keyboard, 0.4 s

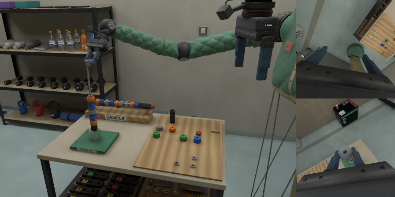R -292 274 1189, -41 70 -58, -82 0 58, 37. L 245 160 589, 0 100 0, -7 0 100, 110. Base. Camera 1503, -1 37 93, 100 2 0

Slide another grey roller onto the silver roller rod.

R> a8 f8 s12 x10
